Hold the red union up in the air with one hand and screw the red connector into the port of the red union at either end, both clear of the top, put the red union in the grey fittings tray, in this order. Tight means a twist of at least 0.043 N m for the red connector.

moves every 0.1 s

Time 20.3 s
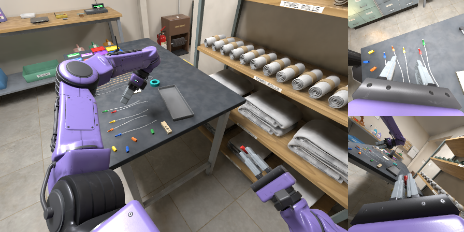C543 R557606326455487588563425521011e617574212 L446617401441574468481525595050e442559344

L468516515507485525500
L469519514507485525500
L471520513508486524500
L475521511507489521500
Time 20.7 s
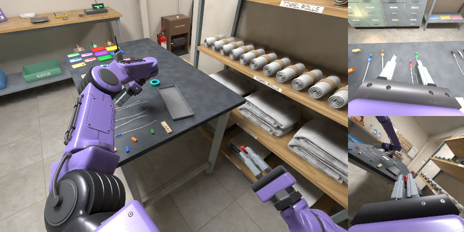C543 R557606326455487588563425521011e617574212 L436623406428558461459509591050e453565349

L481519509506491517500
L488513505504495511500
hold
hold
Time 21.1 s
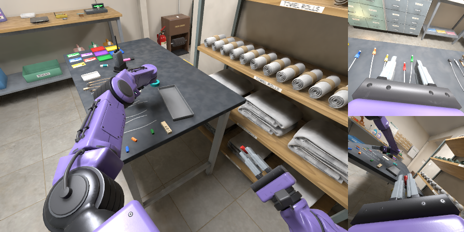C543 R557606326455487588563425522011e617574212 L432627407424550459453500588050e460574351

L500500500
hold
hold
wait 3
L495509498500499500471
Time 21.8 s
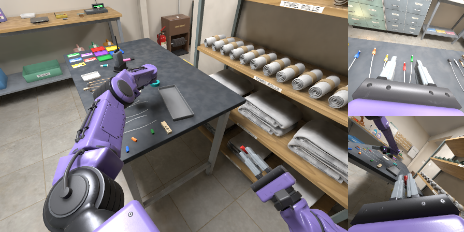C543 R557606326455487588563425521011e617574212 L432627408423550460453500588050e460574351

L491519497500498500500
L490524496500497500500
L493523498
L497517499
